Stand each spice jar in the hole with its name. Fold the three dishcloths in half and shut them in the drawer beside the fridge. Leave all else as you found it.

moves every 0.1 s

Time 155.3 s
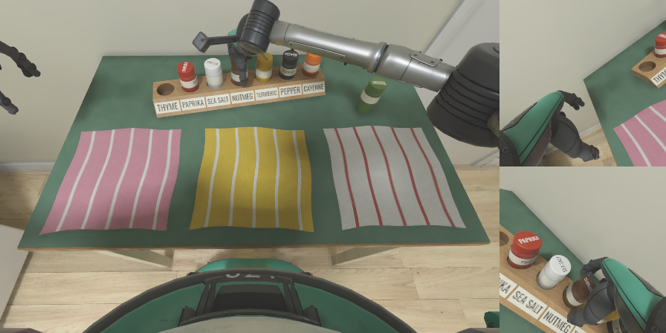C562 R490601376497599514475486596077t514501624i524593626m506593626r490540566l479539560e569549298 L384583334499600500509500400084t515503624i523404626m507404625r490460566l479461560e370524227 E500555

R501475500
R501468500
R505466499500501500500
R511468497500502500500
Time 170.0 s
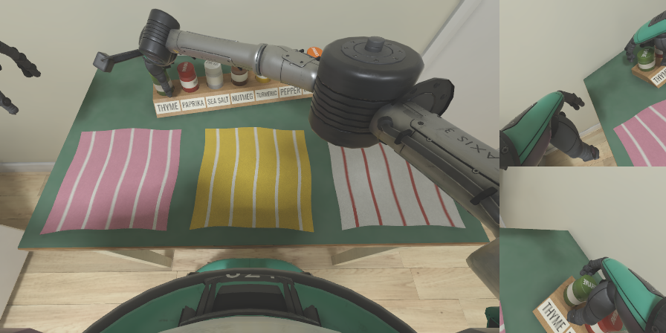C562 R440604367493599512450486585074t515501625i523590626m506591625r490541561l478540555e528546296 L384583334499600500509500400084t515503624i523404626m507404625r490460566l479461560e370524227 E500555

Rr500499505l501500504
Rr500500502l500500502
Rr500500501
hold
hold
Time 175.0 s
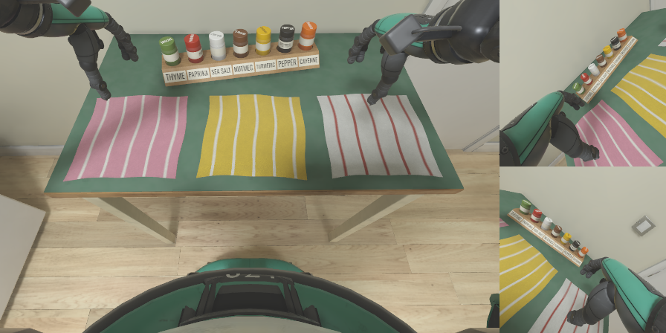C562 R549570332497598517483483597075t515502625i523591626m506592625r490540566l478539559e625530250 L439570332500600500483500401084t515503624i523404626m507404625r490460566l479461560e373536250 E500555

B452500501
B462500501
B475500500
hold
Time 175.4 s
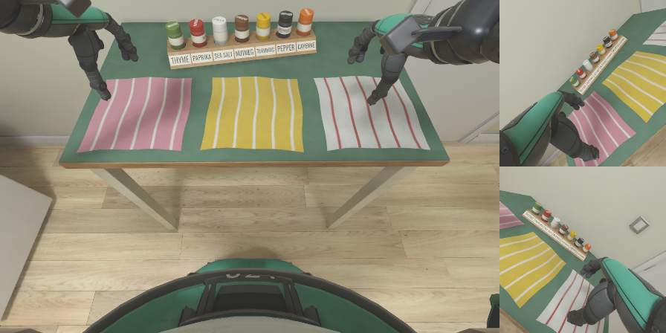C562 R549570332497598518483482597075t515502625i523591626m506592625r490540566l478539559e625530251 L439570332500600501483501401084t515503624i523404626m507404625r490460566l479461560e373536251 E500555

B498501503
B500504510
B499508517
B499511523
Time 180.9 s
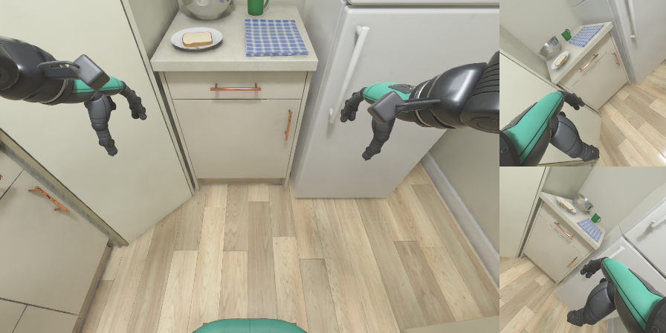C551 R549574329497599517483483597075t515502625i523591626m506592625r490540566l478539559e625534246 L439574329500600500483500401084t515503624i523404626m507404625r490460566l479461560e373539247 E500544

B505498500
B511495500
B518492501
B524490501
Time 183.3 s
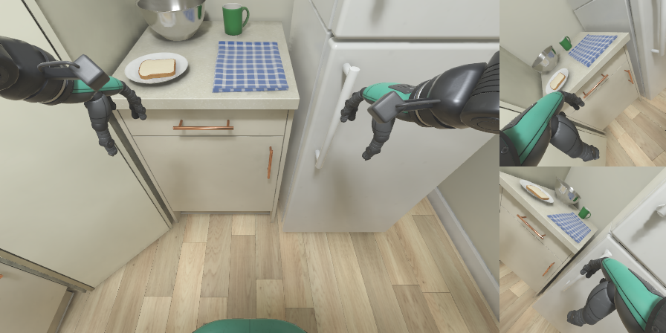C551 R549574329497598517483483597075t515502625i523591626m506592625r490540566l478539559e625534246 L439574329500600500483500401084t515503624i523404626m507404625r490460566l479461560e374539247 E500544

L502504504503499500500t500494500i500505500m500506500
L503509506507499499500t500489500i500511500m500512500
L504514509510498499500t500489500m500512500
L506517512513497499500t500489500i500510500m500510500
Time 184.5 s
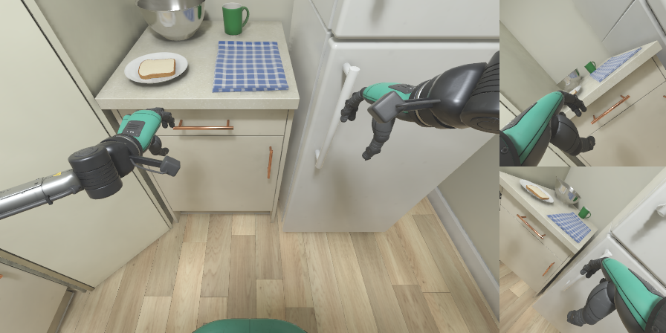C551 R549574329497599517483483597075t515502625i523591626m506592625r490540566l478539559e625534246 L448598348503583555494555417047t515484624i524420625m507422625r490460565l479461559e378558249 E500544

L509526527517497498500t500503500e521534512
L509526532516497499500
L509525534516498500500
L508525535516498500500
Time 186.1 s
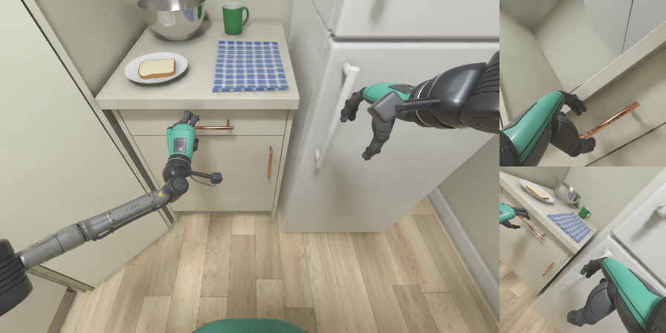C551 R549574329497599517483483597075t515502625i523591626m506592625r490540566l478539559e625534246 L455621380500550586500586450052t515487624i524420625m507420625r490460566l479461560e408584265 E500544

L501508515
L501508516
L501508516
L502508516
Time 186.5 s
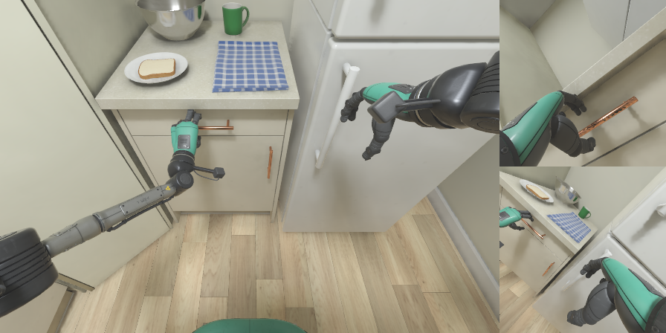C551 R549574329497599517483483597075t515502625i523591626m506592625r490540566l478539559e625534246 L456625387499550586500586450052t515487624i524420625m507420625r490460566l479461560e415584270 E500544

L502508515
L502506515
L501503514500500500500
L501503509
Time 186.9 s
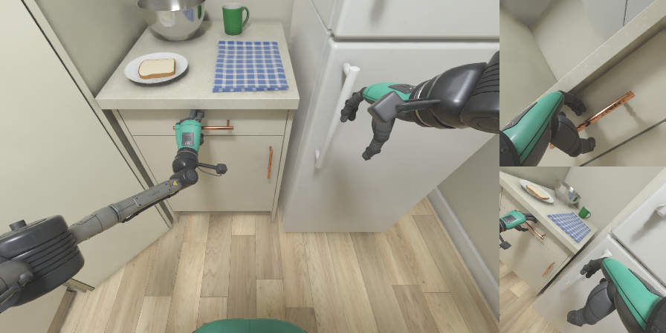C551 R549574329497599517483483597075t515502625i523591626m506592625r490540566l478539559e625534246 L457628393500549587500587451051t515487624i523421625m507420625r490460566l479461560e422584274 E500544

hold
Li501497501m500498501
Li501496501
hold
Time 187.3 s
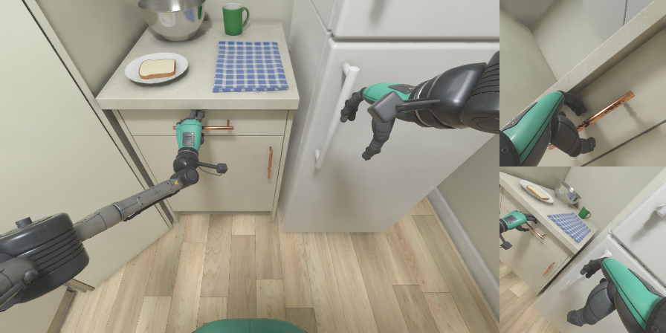C551 R549574329497598517483483597075t515502625i523591626m506592625r490540566l478539559e625534246 L457628393499549587500587451050t515487624i523422625m506421625r490460566l479461560e424584275 E500544

Lt500497500i501501501m500501501
Lt500494500i500504501m500504501
Lm500505500
Lt500495500i500505500m500505500
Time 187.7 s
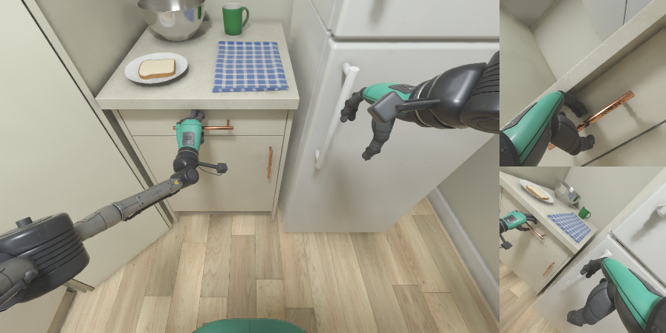C551 R549574329497598517483483597075t515502625i523591626m506592625r490540566l478539559e625534246 L457628394499549587500587451040t515482624i523427625m506425625r490460566l479461560e424584275 E500544

Lt500496500i500505500m500505500
L499502501t500496500i501505500m500505500
Lt500496500i500505500m500505500
Lt500495500i500505500m500505500
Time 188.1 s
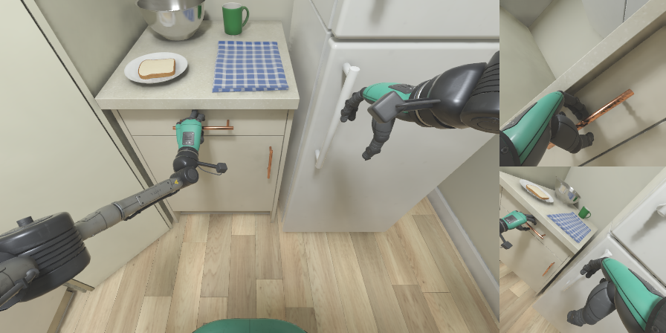C551 R549574329497599517483483597075t515502625i523591626m506592625r490540566l478539559e625534246 L457628394499550587500587450030t515477625i524433625m506432625r490460566l479461560e424583275 E500544

Lt500495500i500505500m500505500
Lt500495500i500505500m500505500
Lt500495500i500505500m500505500
Lt500495500i500505500m500505500
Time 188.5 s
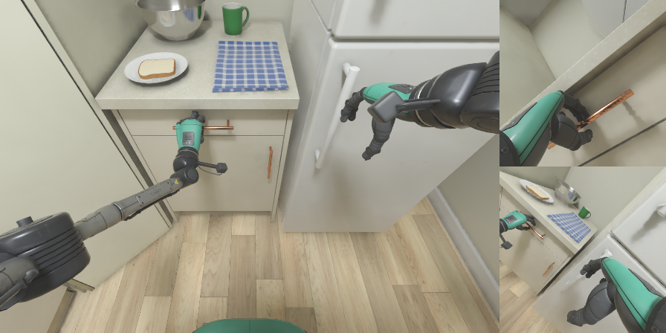C551 R549574329497599517483483597075t515502625i523591626m506592625r490540566l478539559e625534246 L457628394499550587500587450018t515471625i524440626m506438625r490460566l479461560e424584275 E500544

Lt500495500i500505500m500505500
Lt500495500i500506500m500505500
Lt499495500i500506500m500505500
Lt499495500i500506500m500505500
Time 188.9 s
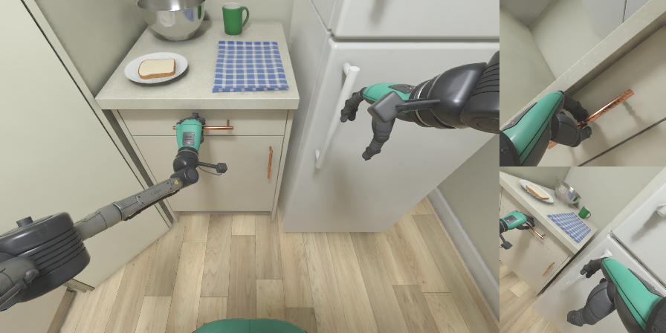C551 R549574329497599517483483597075t515502625i523591626m506592625r490540566l478539559e625534246 L457628394499550587500587450005t515465625i524446626m506444625r490460566l479461560e424584275 E500544

Lt500495500m500505500
Lt500494500m500505500
Lt501495498i499503499m500502499l500500499
Lt502484493i498508496m499506496r500500498l500500498
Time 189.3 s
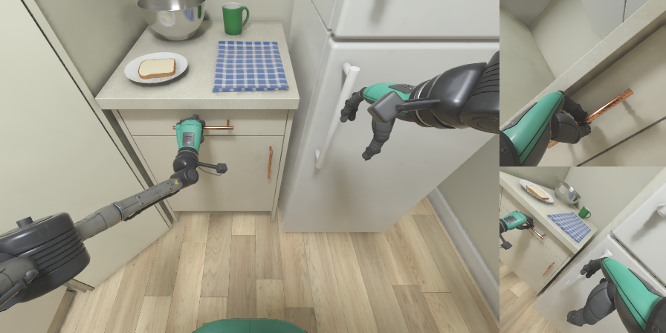C551 R549574329497599517483483597075t515502625i523591626m506592625r490540566l478539559e625534246 L457629393499550587500587450000t515462625i523450625m506449625r490460566l479461560e424584275 E500544

Lt504472486i496514493m499510492r500500497l501500497
Lt505465480i495517491m499514491
Lt505467482i495515492m499511493r500500497l501499497
Li495516492r500500497
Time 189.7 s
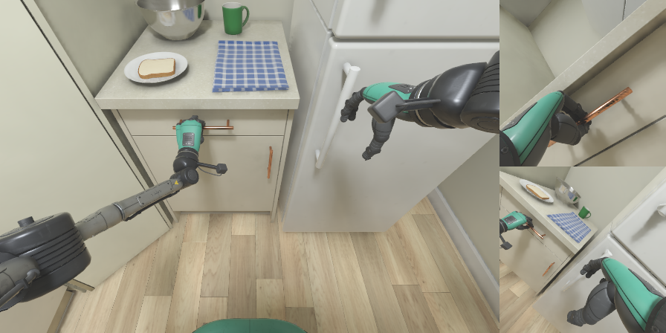C551 R549574329497599517483483597075t515502625i523591626m506592625r490540566l478539559e625534246 L457629393499550587500587450000t515458623i524453624m505454621r490460563l479460556e424584275 E500544

Ll500500498
L500496498m500509495r500500497l500500498
L500496496l500500498
L500496494r500500497l500499498
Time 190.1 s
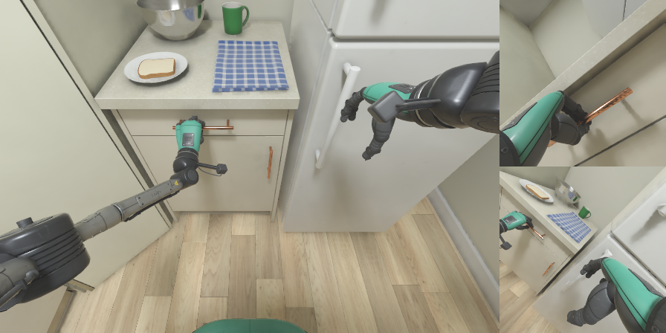C551 R549574329497599517483483597075t515502625i523591626m506592625r490540566l478539559e625534245 L457629393499550587500587450000t515458623i523452624m505455621r490460559l479460554e424584274 E500544

L500496492i494517491r500499497l500499498
L501496491l500499498
L501497489
L501497488t505467482i494517492m500508495r499499499l500499499
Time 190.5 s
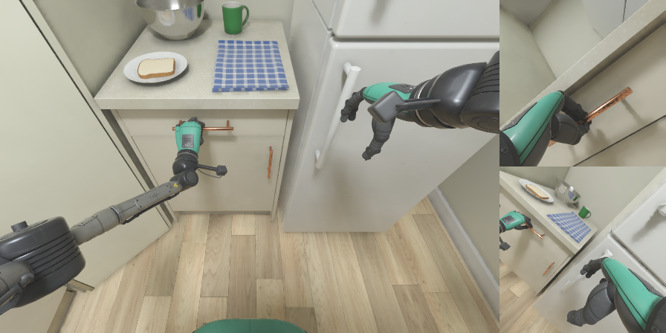C551 R549574329497599517483483597075t515502625i523591626m506592625r490540566l478539559e625534245 L456629391499550587501587450000t516458623i524452625m505456621r491459557l478459552e422584273 E500544

L501496487
L501496488i494518491r499498499
L501497488t504467482i493520490
L500497489
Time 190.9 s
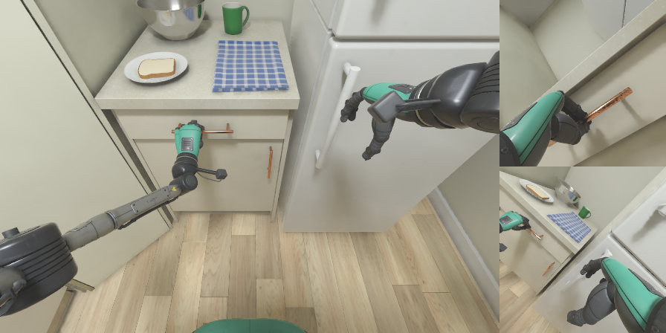C551 R549574329497599517483483597075t515502625i523591626m506592625r490540566l478539559e625534245 L457629388499550587501587450000t516458623i524451625m505457620r490457556l478458551e420585271 E500544

L500497490
L500497493
hold
hold
L501497496t504466481
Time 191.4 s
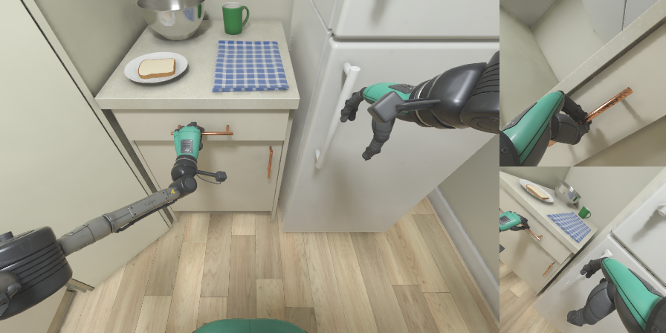C551 R549574329497599517483483597075t515502625i523591626m506592625r490540566l478539559e625534246 L457629386499550587501587450000t516458623i524451625m505457620r490457556l478458551e418585270 E500544

L501497493
L500497489
L500497484
L500497480
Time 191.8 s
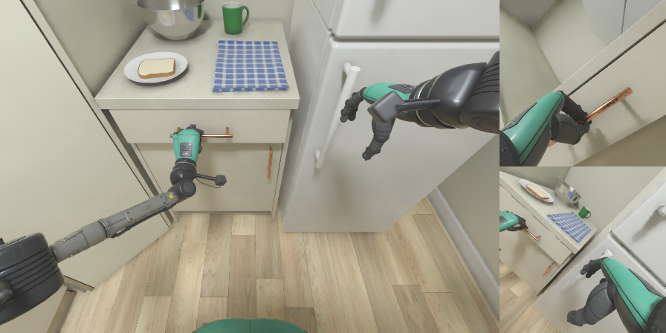C551 R549574329497599517483483597075t515502625i523591626m506592625r490540566l478539559e625534245 L457629382499550587501587450000t516458623i524451625m505457620r490457556l478458551e416586267 E500544

L501497476
L500497475
L500497475
L500497475
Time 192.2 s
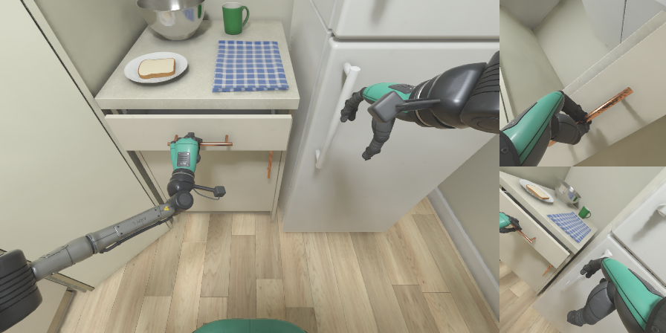C551 R549574329497599517483483597075t515502625i523591626m506592625r490540566l478539559e625534246 L457629373499550587501587450000t516458623i524451625m505457620r490457556l478458551e410587262 E500544

L500497475
L500497475
L500497474
L500497474
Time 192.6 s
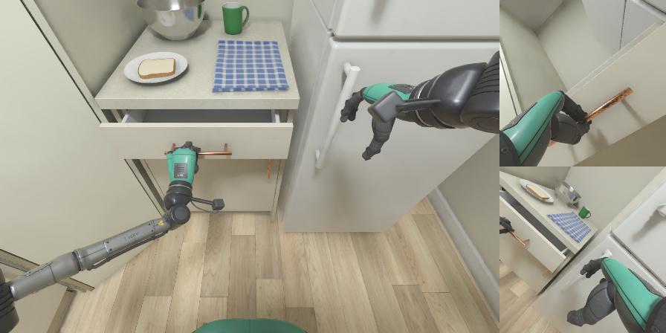C551 R549574329497599517483483597075t515502625i523591626m506592625r490540566l478539559e625534245 L457629363499550587501587450000t516458623i524451625m505457620r490457556l478458551e405588256 E500544

L500497475
L500498475
L500498475
L500498474
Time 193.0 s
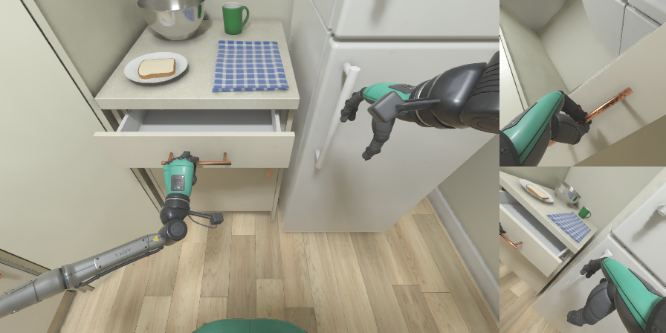C551 R549574329497599517483483597075t515502625i523591626m506592625r490540566l478539559e625534246 L457629354499550587501587450000t516458623i524451625m505457620r490457556l478458551e401587250 E500544

L500498474
L500498475
L500498475
L500498475
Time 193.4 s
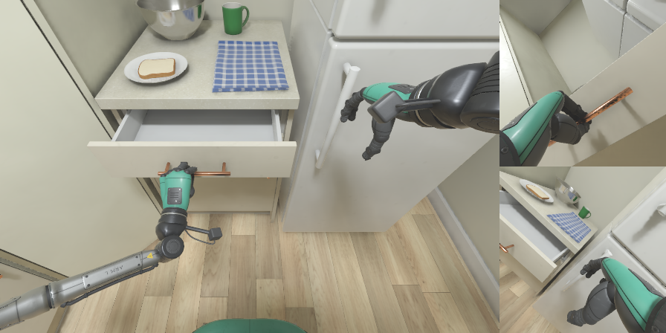C551 R549574329497599517483483597075t515502625i523591626m506592625r490540566l478539559e625534246 L457629344499550587501587450000t516458623i524451625m505457620r490457556l478458551e398587245 E500544

L500498476
L500498479
L500498483
L500498487
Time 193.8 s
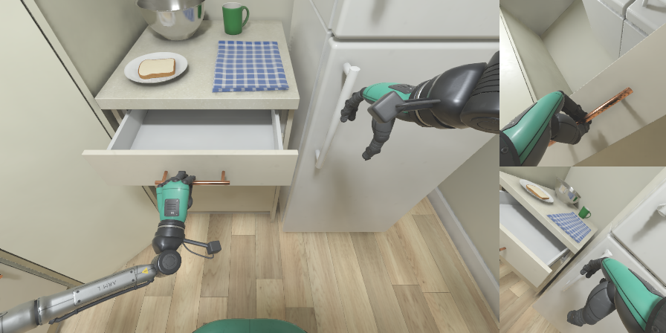C551 R549574329497599517483483597075t515502625i523591626m506592625r490540566l478539559e625534246 L457629338499550587501587450000t516458623i524451625m505457620r490457556l478458551e396586242 E500544

L500498491
hold
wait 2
L500498496
L500498493
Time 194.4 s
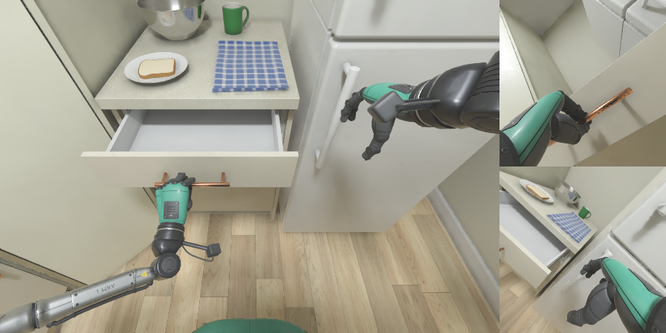C551 R549574329497599517483483597075t515502625i523591626m506592625r490540566l478539559e625534246 L457629336499549587501587451000t516458623i524451625m505457620r490457556l478458551e395586241 E500544

L500498491
L500498490
L500498491
L500498491
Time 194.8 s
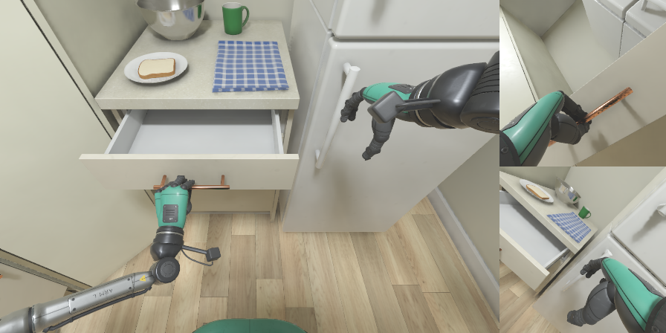C551 R549574329497599517483483597075t515502625i523591626m506592625r490540566l478539559e625534246 L457629334499549587501587451000t516458623i524451625m505457620r490457556l478458551e395586240 E500544

L500498491
L500498491
L500498491
L500498490
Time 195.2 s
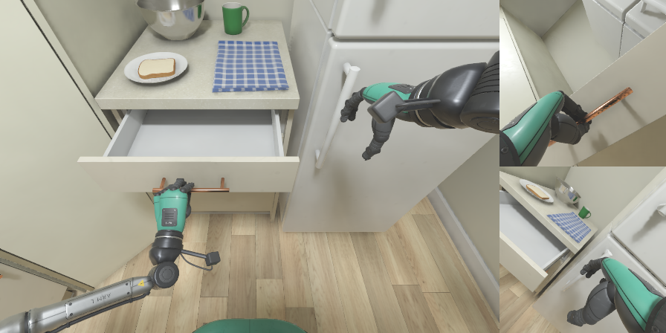C551 R549574329497599517483483597075t515502625i523591626m506592625r490540566l478539559e625534246 L457629332499549587501587451000t516458623i524451625m505457620r490457556l478458551e394585239 E500544

L500498490
L500498490
L500498491
L500498491
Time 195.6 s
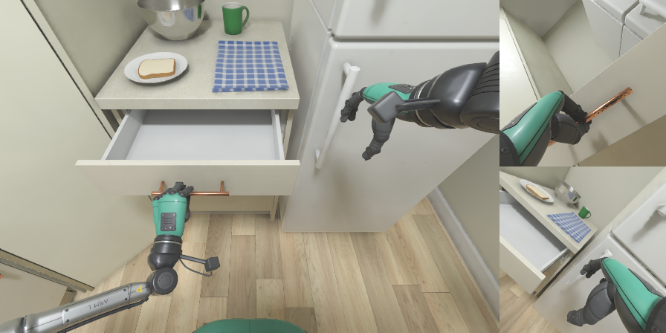C551 R549574329497599517483483597075t515502625i523591626m506592625r490540566l478539559e625534246 L457629329499549587501587451000t516457623i524451625m505457620r490457556l478458551e393585237 E500544

L500498491
L500498491
L500498491
L499498491
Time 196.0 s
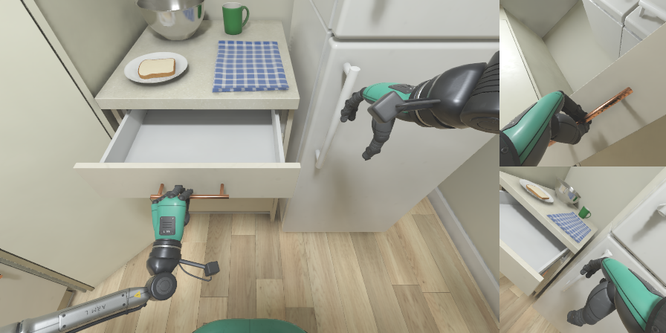C551 R549574329497599517483483597075t515502625i523591626m506592625r490540566l478539559e625534246 L457628327499549587501587451000t516458623i524451625m505457620r490457556l478458551e393585236 E500544

L499498490
L500498490
L500498491
L500498491
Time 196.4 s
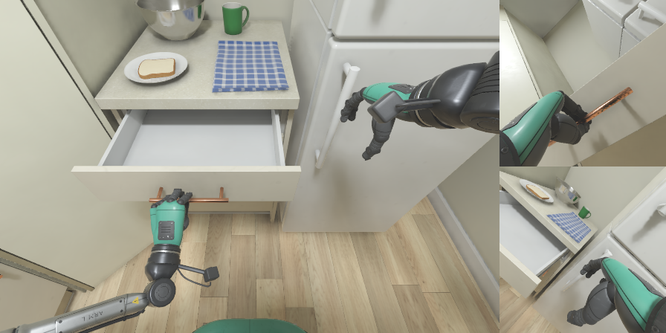C551 R549574329497599517483483597075t515502625i523591626m506592625r490540566l478539559e625534246 L457628324499549587501587451000t516457623i524451625m505457620r490457556l478458551e392584235 E500544

L500498491
L500498491
L499498491
L499498490
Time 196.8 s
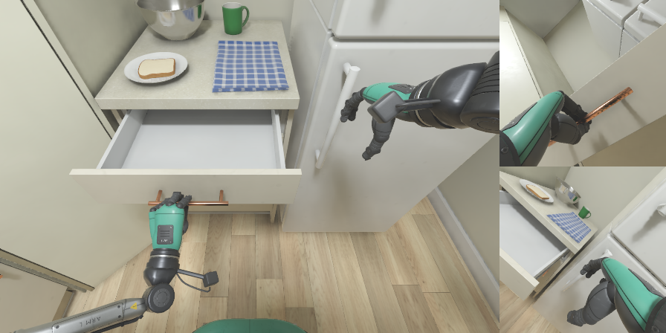C551 R549574329497599517483483597075t515502625i523591626m506592625r490540566l478539559e625534246 L457628322499549587501587451000t516457623i524451625m505458620r490457556l478458551e392584234 E500544

L500498490
L500498491
L500498491
L500498491
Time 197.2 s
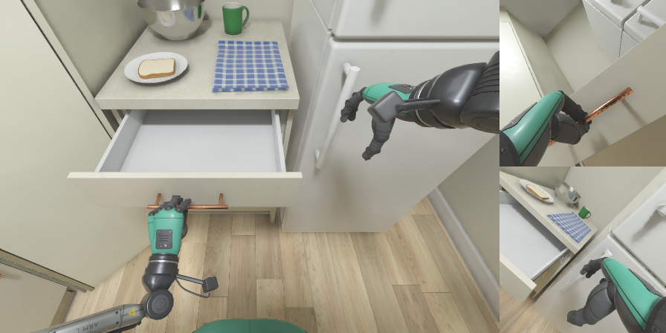C551 R549574329497599517483483597075t515502625i523591626m506592625r490540566l478539559e625534246 L457628319499549587501587451000t516458623i524451625m505458620r490457556l478458551e391584233 E500544

L500498490
L499498490
L499498490
L500498491
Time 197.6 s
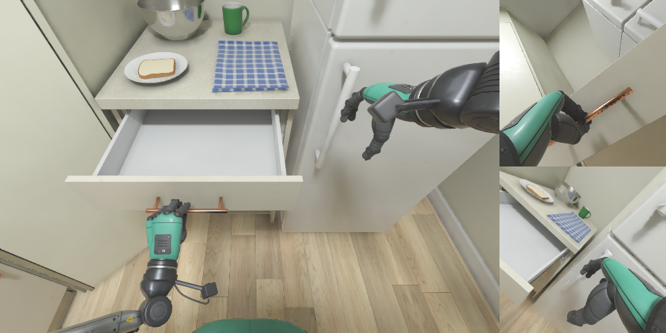C551 R549574329497599517483483597075t515502625i523591626m506592625r490540566l478539559e625534246 L457628317499549587501587451000t516457623i524451625m505458620r490457556l478458551e390583232 E500544

L500498491
L499498491
L499498491
L500498491
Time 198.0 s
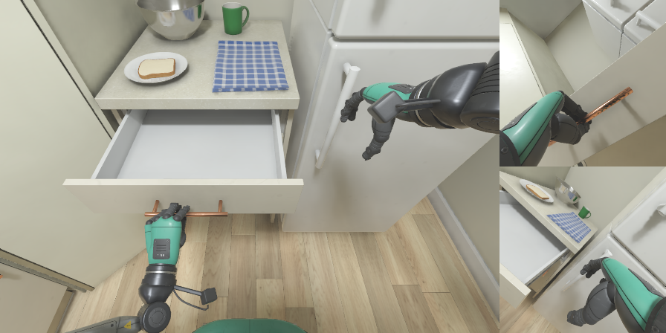C551 R549574329497599517483483597075t515502625i523591626m506592625r490540566l478539559e625534246 L457628314499549587501587451000t516457623i524451625m505458620r490457556l478458551e390583231 E500544

L500498491
L499498490
L499499490
L500499491
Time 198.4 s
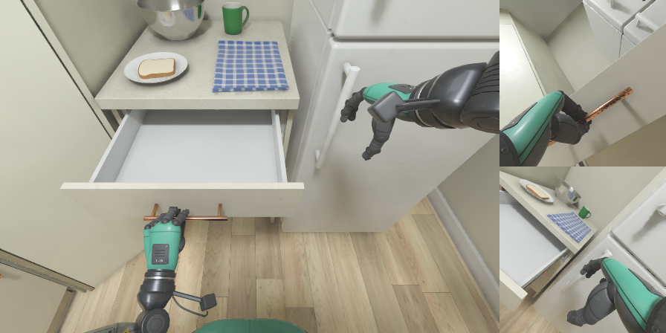C551 R549574329497599517483483597075t515502625i523591626m506592625r490540566l478539559e625534246 L457628312499549587501587451000t516457623i524451625m505458620r490457556l478458551e390583230 E500544

L500498491
L499498490
L499499490
L500499491
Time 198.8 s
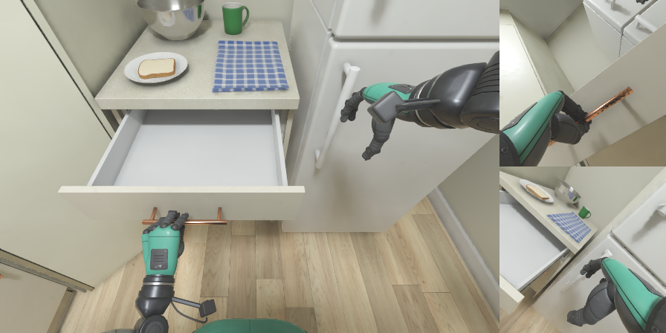C551 R549574329497599517483483597075t515502625i523591626m506592625r490540566l478539559e625534246 L457628309499549587501587451000t516457623i524451625m505458620r490457556l478458551e389582229 E500544

L500498491
L499498490e497496500
L499499490
L500499491
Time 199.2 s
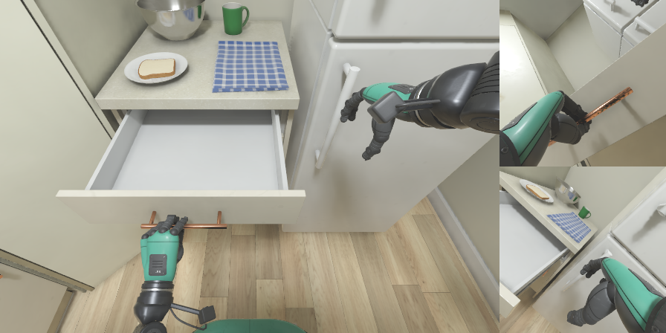C551 R549574329497599517483483597075t515502625i523591626m506592625r490540566l478539559e625534246 L457628307499549587501587451000t516457623i524451625m505458620r490457556l478458551e389582229 E500544

L500499491
L499498491
L499499491
L500499491
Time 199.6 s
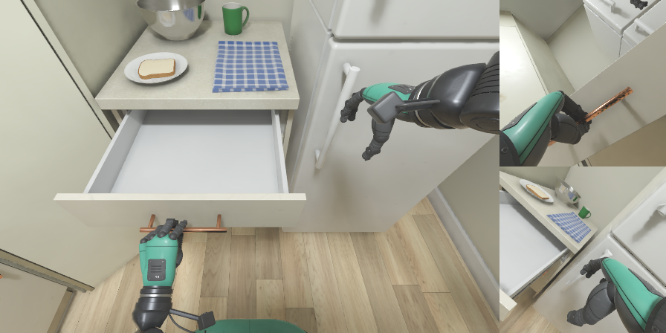C551 R549574329497599517483483597075t515502625i523591626m506592625r490540566l478539559e625534246 L457628305499549587501587451000t516457623i524451625m505458620r490457556l478458551e389582228 E500544

L500499491
hold
L499498495
hold
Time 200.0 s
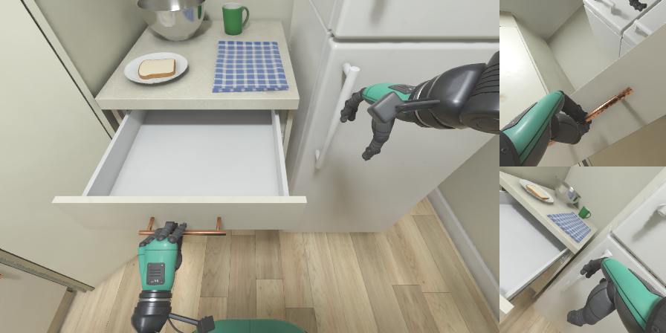C551 R549574329497599517483483597075t515502625i523591626m506592625r490540566l478539559e625534246 L457628303499549587501587451000t516457623i524451625m505458620r490457556l478458551e388581227 E500544

hold
L500499499500500500500
hold
hold
hold
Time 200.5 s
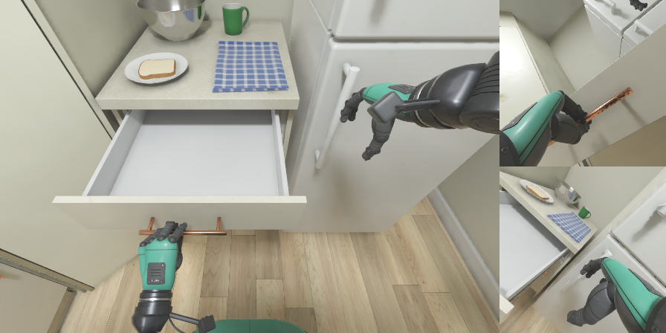C551 R549574329497599517483483597075t515502625i523591626m506592625r490540566l478539559e625534246 L457628303499549587501587451000t516457623i524451625m505458620r490457556l478458551e389582228 E500544

L500500500500500500500
hold
hold
hold
Lt503472484i494517491m499505496
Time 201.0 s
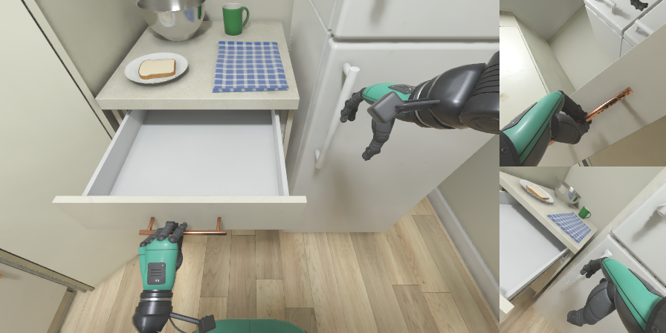C551 R549574329497599517483483597075t515502625i523591626m506592625r490540566l478539559e625534246 L457629303499549587502587451000t516457622i524451625m505458620r490457556l478458551e389582228 E500544

Lt501487494i498507497m499502499
Lt499501499i501499500m499499500
Lt499503500i501497501m499498501
Lt499503500m500497501
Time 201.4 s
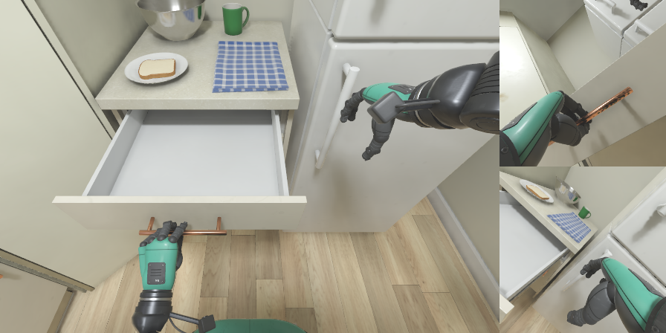C551 R549574329497599517483483597075t515502625i523591626m506592625r490540566l478539559e625534246 L457629304499549587501587451000t516459622i525448626m504457620r490457556l478458551e389582228 E500544

Lt499503500i500497500m500496501
Lt498508501i499492500m500490503r500501502l500501502
Lt498515501i500486500m500482504r500501504l501502503
Lt498519502i501484501m500480504r501503505l501502506
